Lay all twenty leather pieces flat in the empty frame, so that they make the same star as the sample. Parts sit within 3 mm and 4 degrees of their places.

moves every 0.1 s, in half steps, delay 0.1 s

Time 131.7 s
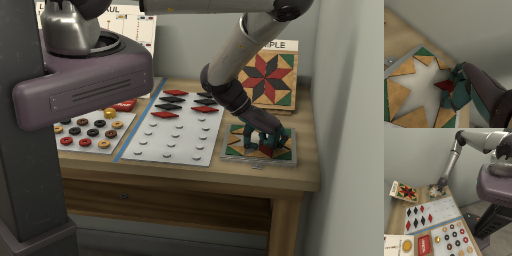C529 R547656506508600499598492481020t517522607i517570608m506543568r491541560l479540555e540545451

R501500499t500500499
R503500497
R506500497
R506498497
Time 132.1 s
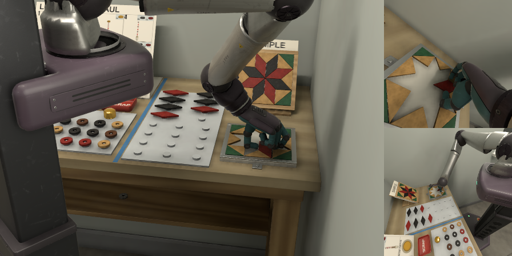C529 R547656506508600499598492481021t517521607i517572608m506543570r491541562l478540556e540545451

Ri499501500
hold
Rm500501502r500500501l500499501
Rm500501503r500500502
Ri500499500m500501504l500500502
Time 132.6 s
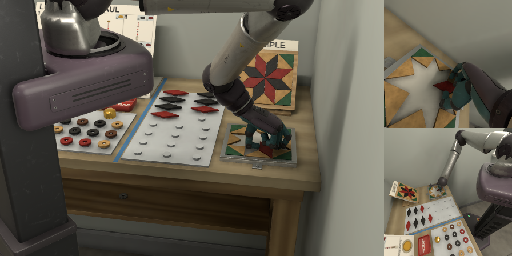C529 R548656505508600499598492481021t517521606i516573608m506543570r491541563l478540557e540545451

Rr500500502l500500502
R497492500
R496478498r500500502l501499501
R487468507500496500500i500501500
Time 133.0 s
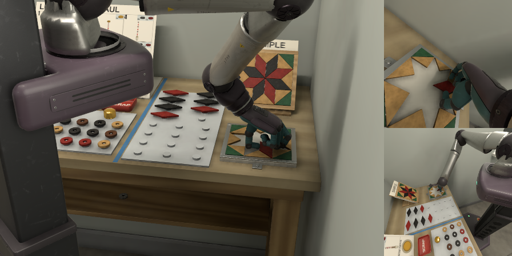C529 R548656505508600499598492481021t517521606i517572608m506544574r491541565l478540559e540545451

R473468523500488500500e500484508
R454476544500476500500e499490525
R434486567499466501500e501502544
R419494580500458503500
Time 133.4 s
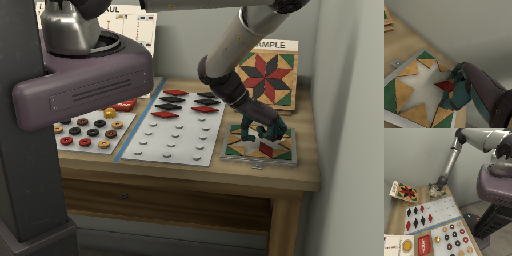C529 R544651509508600499599492487022t517521606i517573608m506544574r491541566l479539559e540542452

R411498586500454503500
R409500587501454504500
R409498587500454503500e489510569
R411498586500454503500
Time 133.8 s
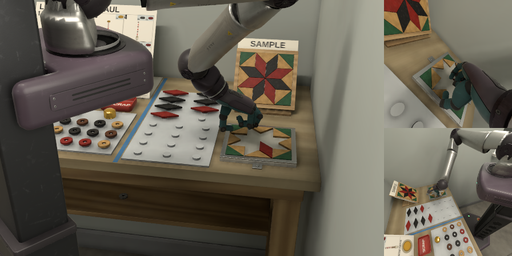C529 R530651523506600500599494513022t517521606i517573608m506544574r491541566l479539559e539542463

R411498586500452503500
R410498589500452503500
R410498589498452504500e476502573
R410498589498454504500e475504569
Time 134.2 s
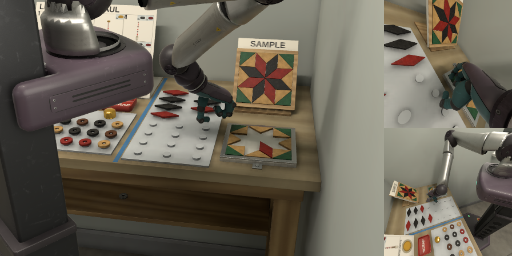C529 R515650538505600501592495539022t517521606i517573608m506544574r491541566l479539559e536543476

R411498586498454504500
R411498586500452503500
R412498587500452503500
R413500583500454503500
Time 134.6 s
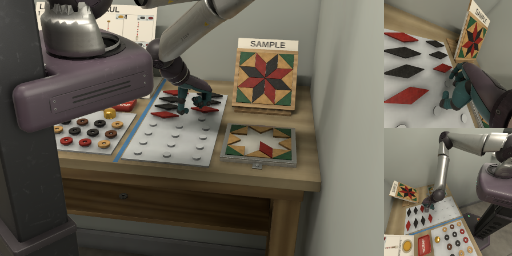C529 R500651554502600501578498563022t517521606i517573608m506544574r491541566l479539559e531543489

R419500578497458503500
R432500565499464501500
R449500548500474503500
R468502528501484501500
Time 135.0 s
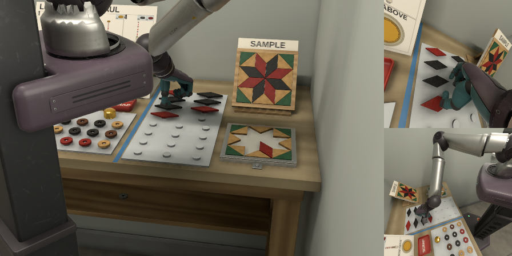C529 R486651568501600500559500581022t517521606i517573608m506544574r491541566l479539559e524542500

R484500512501492501500
hold
hold
hold
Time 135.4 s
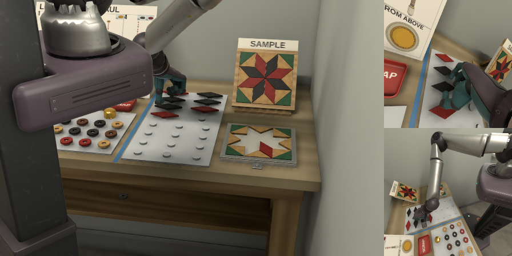C529 R482651571500600500553500585022t517521606i517573608m506544574r491541566l479539559e521542503

hold
hold
R502498496
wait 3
R502512496
R502522496e504532493
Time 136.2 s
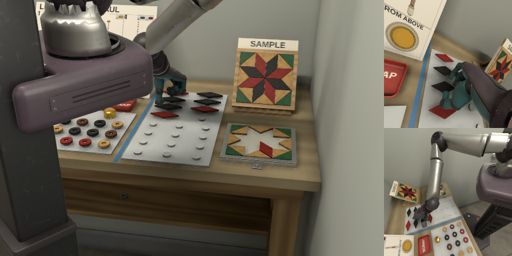C529 R482651571500600500553500585022t517521606i517573608m506544574r491541566l479539559e522542503

R502528496e504536493
R501524499e503532494
R500516497e499522499
R500508497
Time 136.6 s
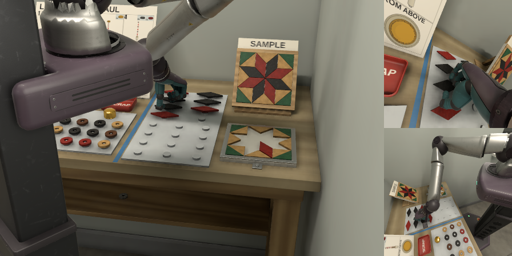C529 R483656571500600500553500585022t517521606i517573608m506544574r491541566l479539559e522547502

hold
hold
hold
Rt500505500i501495500
hold
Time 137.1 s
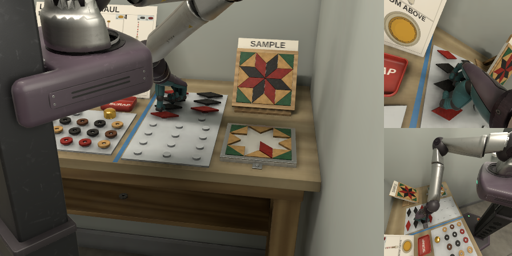C529 R483656571500600500553500585022t517521606i517573608m506544574r491541566l479539559e522548502

Ri500495500
Rt500499500i500499500
Rt500500499i500497499m500500499r499500499l500500499
Rm500500497r499500497l500500498
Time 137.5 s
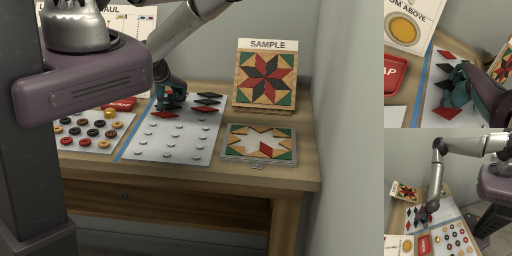C529 R483656571500600500553500585017t517524607i517569608m506544574r491541566l479539559e522548502

R500498497t500503499i501497499l500500497
R500488497m500500497r500500497
R503476494m500500497r500500497l501501498
R517466483500504500500i500497499m500500497l501501498
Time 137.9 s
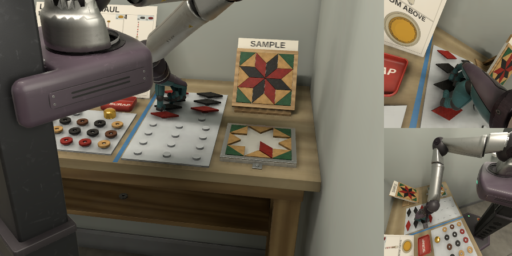C529 R483656571500600500553500585017t517524607i518568608m506544571r490540563l479539557e522548502

R537466467500506500500r500501498l500501498
R561476445500510500500e538472444
R581486428500514500500e544476427
R592494420500516500500e544480419
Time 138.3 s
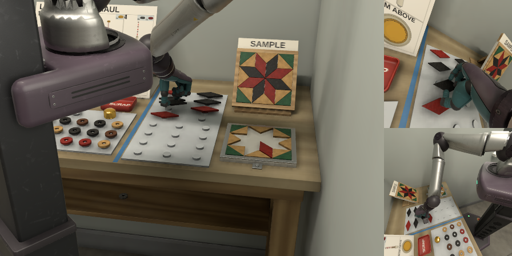C529 R488651567500600500556500583016t517524607i517568608m506544568r490541561l478540555e526542497

R595496417500516500500e541482413
R597498416500516500500e537478412
R595500414500516500500e533478410
R598498414499516499500e527480410
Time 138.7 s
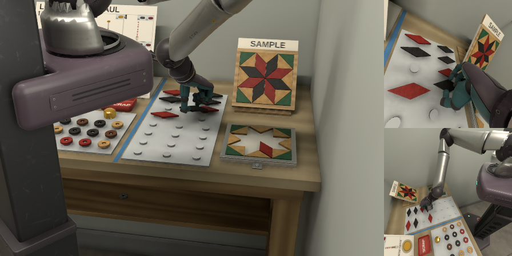C529 R504651553500600500563500577016t517524607i517568608m506544568r490541560l478540554e533539482

R595500414499516499500
R597498416500516500500
R595500414500516500500e515474411
R595498414500516500500e510476410
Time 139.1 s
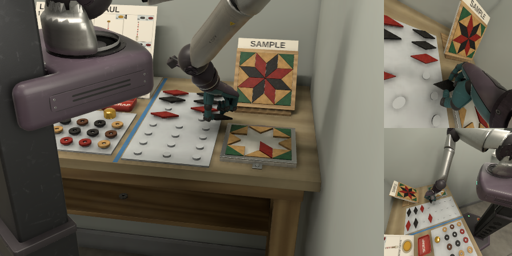C529 R521651539500600500570500571016t517524607i517568608m506544568r490541560l478540554e538535467

R597498416500516500500e506480411
R597498416500516500500
R595500417500516500500
R591502421500516500500
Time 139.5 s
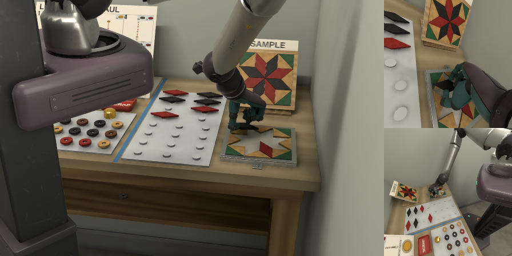C529 R537650525500600500577500564016t517524607i517568608m506544568r490541560l478540554e539531452

R581506428500514500500e496492443
R562508443500512500500e497500456
R543508458e498504469
R523504478499504499500e499504484
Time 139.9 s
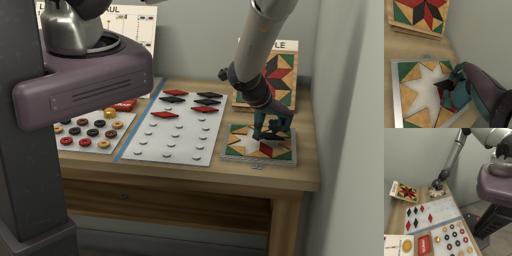C529 R551651513500600500582500557016t517524607i517568608m506544568r490541560l478540554e538529442

Re500502494
hold
hold
hold
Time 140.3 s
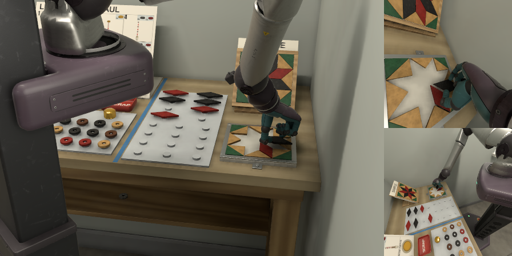C529 R554652510500600499583500556016t517524607i517568608m506544568r490541560l478540554e538529440

hold
hold
hold
R497500503
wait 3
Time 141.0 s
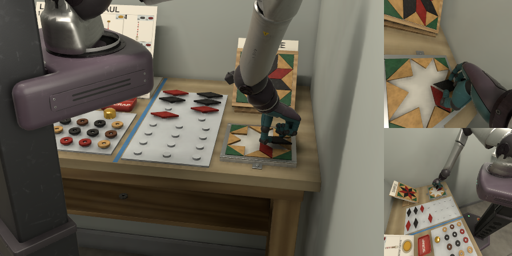C529 R554652510500600499583500556016t517524607i517568608m506544568r490541560l478540554e538530440

hold
R497506500501500501500
R497512500
R497516500503500500500
R497514500
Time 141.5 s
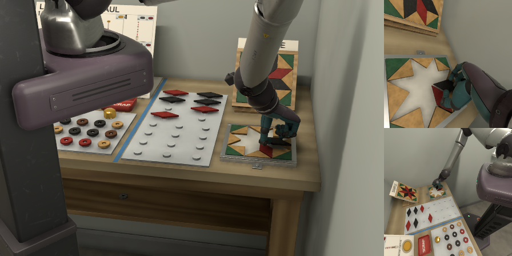C529 R554654511499600500583501556016t517524607i517568608m506544568r490541560l478540554e538531440

R499510499
Rt500502499r500500499
Rt500501500i500499500r500500499
Rt500499500i500501500r500500501
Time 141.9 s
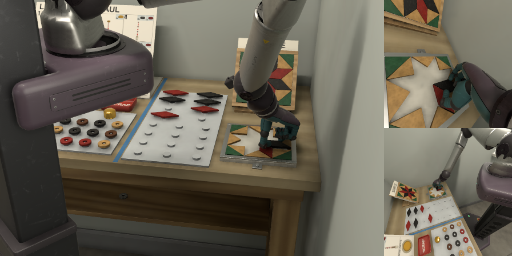C529 R554655511500600501583500556016t517524607i517568608m506544568r490541560l478540554e539533440

Rt500496501i500503500r500500501
hold
Rt500498500i500503500m500500502r500500501l500500502
Rm500500504r500500502
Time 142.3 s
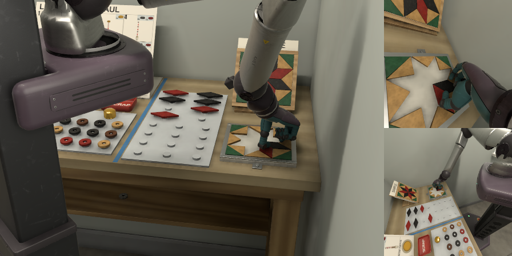C529 R554656511500600501583500556021t517521608i517571608m506544568r490541561l478540554e539533439

R494498497m500500505l500500503
R490498496r500500502
R489500494m500500502r500500502
R493500496m500500501r500500502l500500501
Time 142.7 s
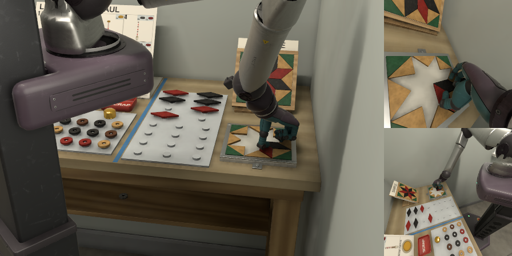C529 R553655510500600501583500556022t517521607i517572608m506544573r490541563l478540557e539533439

R500500500r500500502
R507498504m500500501
R510498507r500499501l501499501
R511498509
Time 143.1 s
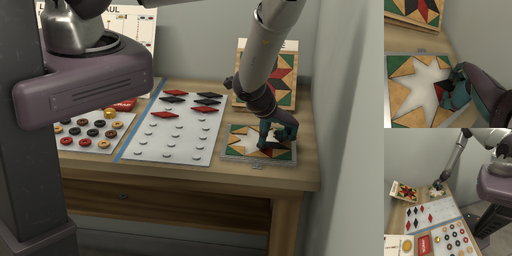C529 R554656510500600501583500556022t517521607i517572608m506544574r490541565l478540558e539533439

hold
hold
hold
hold
R499486499
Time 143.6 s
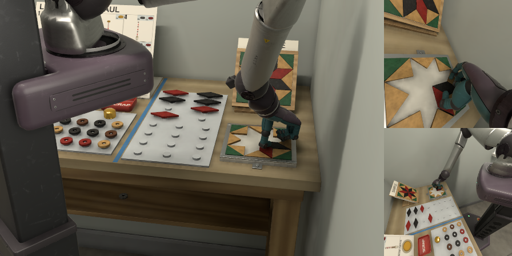C529 R555656511500600501583500556022t517521607i517572608m506544574r490540566l479539559e539533441

R496476501
R481470515500498500500
R464472532500494500500
R441482557500488500500e502494542
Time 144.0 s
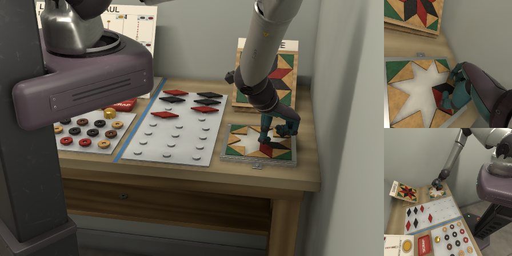C529 R554652513500600501583500556022t517521607i517572608m506544574r490540566l479539559e538530441

R424490573500484500500e503506558
R415496585500482500500e503514569
R413498589500480500500e500516581
R413498592500480500500e497516583
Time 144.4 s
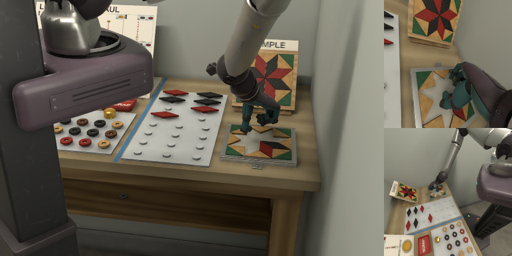C529 R542650525500600501577500564022t517521607i517572608m506544574r490540566l479539559e539530450

R415498593500480500500e493518588
R419498595500480500500e487518593
R422498597500480500500e484512593
R423500599500480500500e478514596
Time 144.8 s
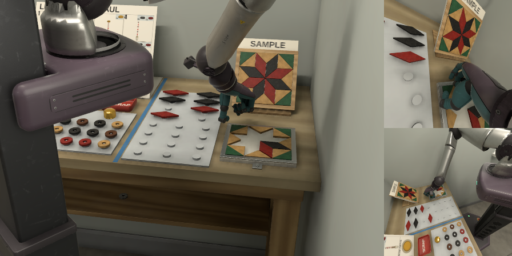C529 R528650541500600500569500572022t517521607i517572608m506544574r490540566l479539559e538533464

R424500597500482500500e476514590
R430500595500482500500
R439500586500484500500
R453500567500486500500
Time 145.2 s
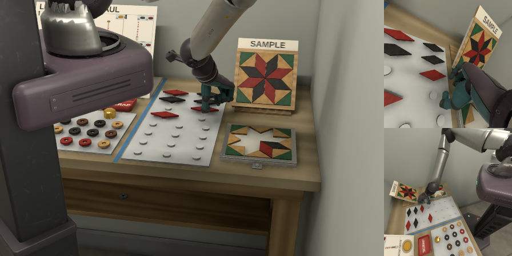C529 R515651558500600500561500580022t517521607i517572608m506544574r490540566l479539559e534535480

R467500546
R483500525503494500500
hold
hold
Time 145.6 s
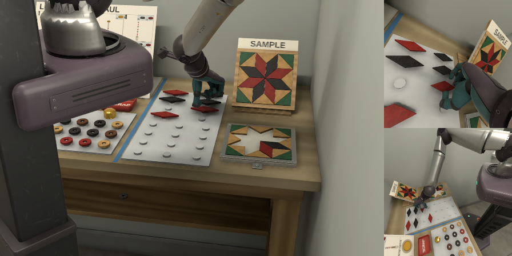C529 R510651566500600500556500583022t517521607i517572608m506544574r490540566l479539559e530535489

R499498499500500500500
hold
hold
hold
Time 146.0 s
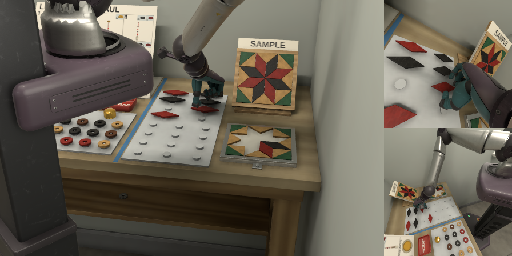C529 R510651566500600500556500583022t517521607i517572608m506544574r490540566l479539559e530536490

R502512496
R502522496e503528497
R502528496
R502524496
R500514497
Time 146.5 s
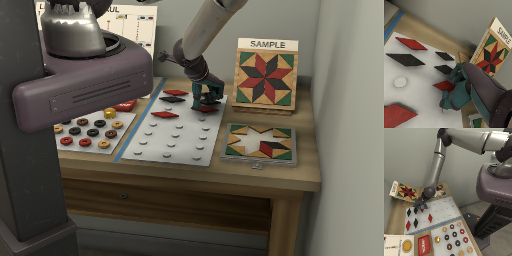C529 R510654566500600500556500583022t517521607i517572608m506544574r490540566l479539559e530539489

R500508497
hold
R500500497
hold
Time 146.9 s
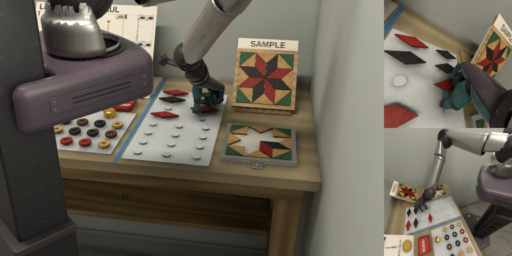C529 R510656566500600500556500583022t517521607i517572608m506544574r490540566l479539559e530541489

Rt500506500i500495500
hold
Ri500495500
Rt499498499i500499499
R499500499t500500498i501497498m500500498r500500499l500500499
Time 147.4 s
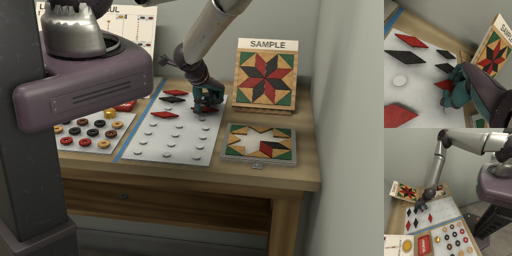C529 R510656566500600500556500583016t517525607i517569608m506544574r490540566l479539559e530541489

Rm500500497r500500497l500500498
R499492499t500502499i500497499m500500497l501500497
R500480497m500500497r500500497
R506470486500498500500m500500497r500500497l500501498
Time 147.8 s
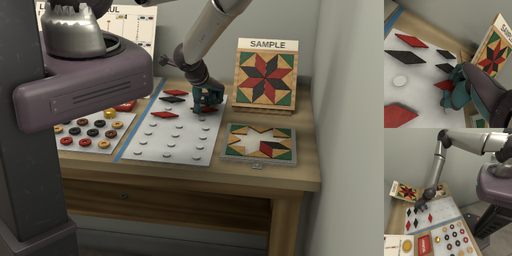C529 R510656566500600500556500583017t517524606i517568607m506544572r490540564l479539557e530541490

R518466464500494500500m500500497r500501498
R535472436500488500500r500501498l500501499
R554482409500482500500e534468406
R569492392500478500500e538472383
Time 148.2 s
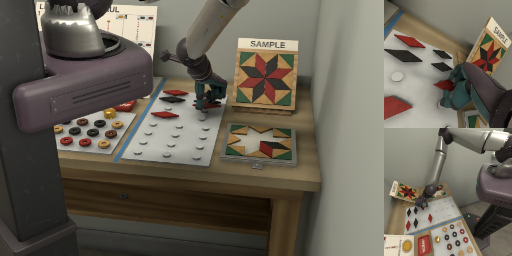C529 R513651561500600500554500584017t517524606i517568608m506544568r490541561l479540555e532535485

R577496387500476500500e532480375
R583500390500476500500
R588500396500478500500
R595498400500478500500
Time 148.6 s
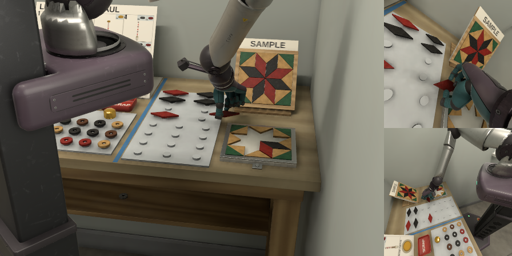C529 R525650544500600500542500591017t517524606i517568608m506544568r490541560l479540555e538531465

R601498406500476500500
R602500413500478500500
R599504421500480500500
R585506438500482500500
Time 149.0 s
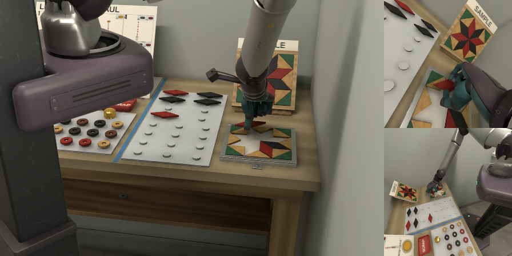C529 R542650528500600500529500596017t517524606i517568608m506544568r490541560l479540555e538528447

R565506455500486500500
R540504473
hold
R506502494
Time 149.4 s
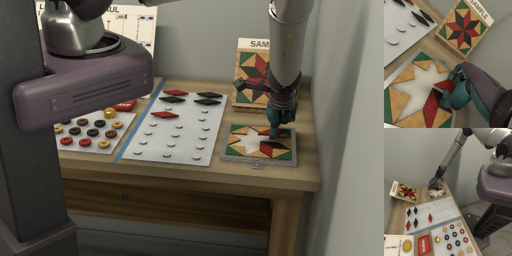C529 R555652519500600500521500598017t517524606i517568608m506544568r490541560l479540555e538530439

R501500499
hold
hold
R496506501
R497514503
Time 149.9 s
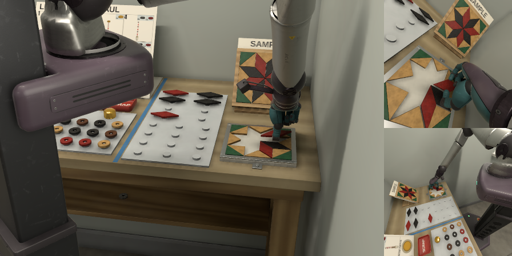C529 R556652518500600500520500598017t517524606i517568608m506544568r490541560l479540555e538531438

R497518503
R499514501
R496508501
R497504500m500500499
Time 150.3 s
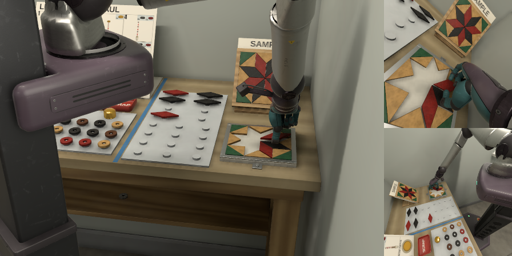C529 R556655519500600500521500598017t517524606i517568608m506544568r490541560l479540555e538533439

R497502500t500501500i500499500m500500499
Rt500499500i500501500m500500501
Rt500497500i500503500m500500501
hold
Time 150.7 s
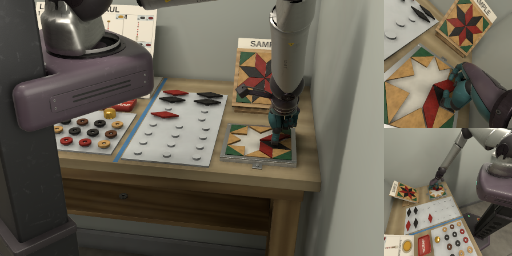C529 R555655519500600500521500598017t517524607i517568608m506544567r490541560l479540555e539534439

Ri500503500m500500502r500500502l500500502
R499498499m500500504r500500504l500499503
R497500494m500500505r500500504l500498503
R496500490l500499503
